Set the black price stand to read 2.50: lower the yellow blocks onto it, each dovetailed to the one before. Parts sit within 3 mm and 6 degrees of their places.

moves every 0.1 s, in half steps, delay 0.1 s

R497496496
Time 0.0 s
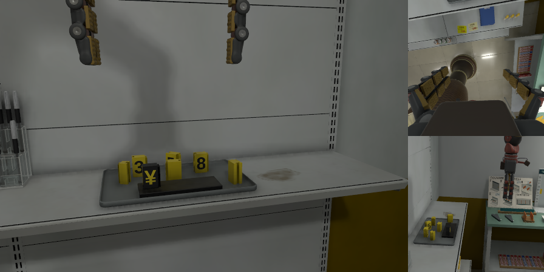C512 R490499335500600499599500516132e453369260

B503498500
B510493500
B520486500
B528481500
B531478501
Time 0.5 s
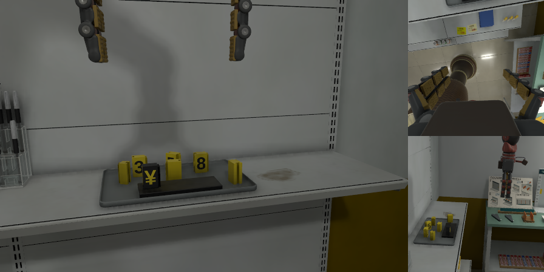C512 R493498342500600500599500516132e457369268

B530478501
B526482500
B517488500
hold
R494492487
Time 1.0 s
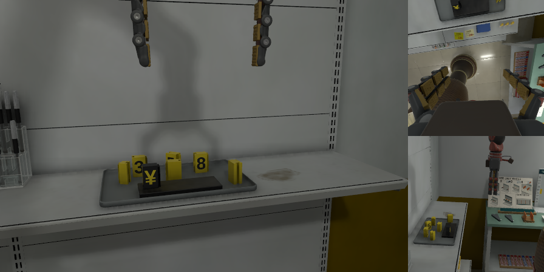C512 R500499356500600499599501516132e462369278

hold
hold
hold
hold
hold
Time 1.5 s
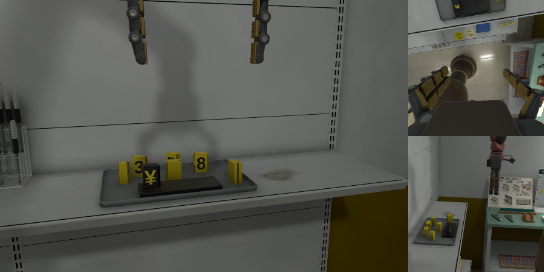C512 R500499355500600499599500516132e462369279

hold
hold
hold
R503502506500498500460
R509510519500494500460
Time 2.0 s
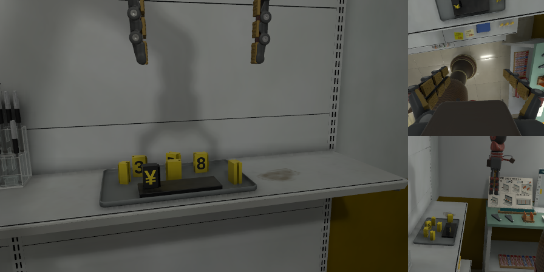C512 R500499354500600499599500516132e462369279

R518524535500486500460
R527534550500480500500
R539548570502472500460
R548558587502466500460
R554568598502462500460
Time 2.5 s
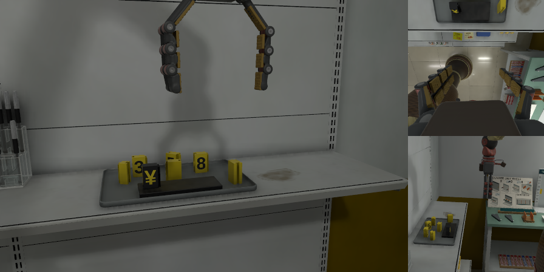C512 R507508368500600499594501533113e469375291

R557570606504460499460
R557572608504458497460
R555570606504456497460
R552568601504458497460
R549562595506462499460
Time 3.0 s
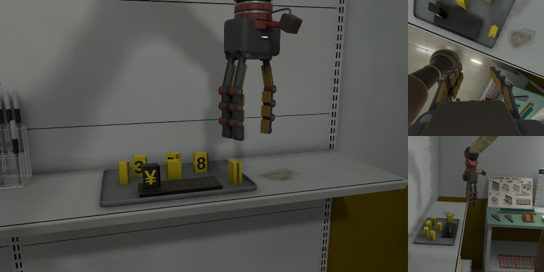C512 R524529398499600498574502567063e485400322

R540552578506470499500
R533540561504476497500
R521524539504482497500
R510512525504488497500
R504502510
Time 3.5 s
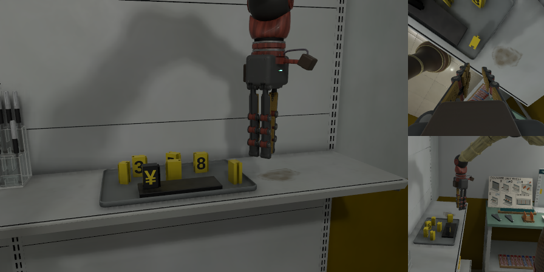C512 R532539413499600499559501580032e490415332

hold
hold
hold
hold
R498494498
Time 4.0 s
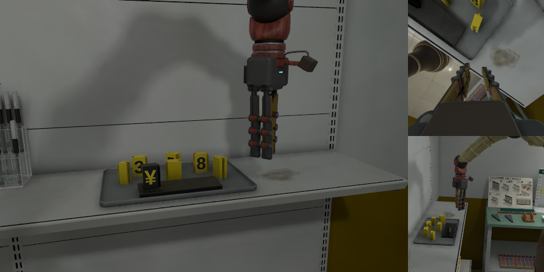C512 R532539414500600500559500581032e491416333

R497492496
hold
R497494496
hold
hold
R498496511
